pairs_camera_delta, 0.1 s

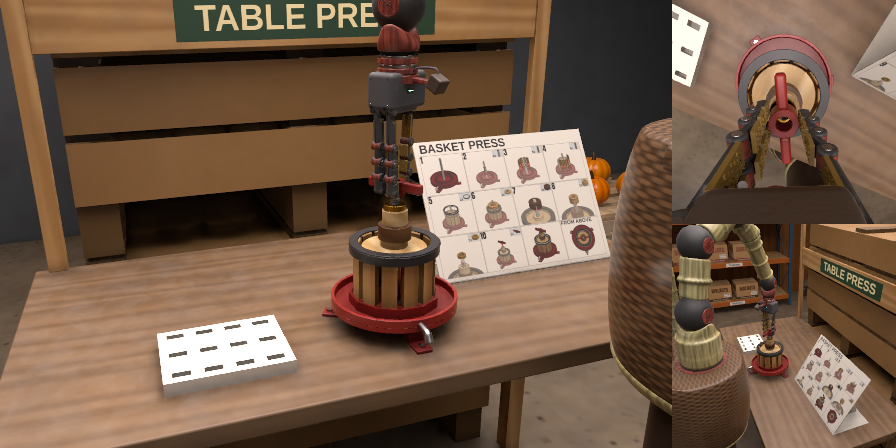R 100 -74 1035, 1 94 33, 68 -25 69, 34. Base. Camera 526, -2 -95 -32

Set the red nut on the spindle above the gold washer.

position x=+0 y=+0 z=+0 rotation rx=+0.0 ry=-0.1 rz=-0.1 grip=+40
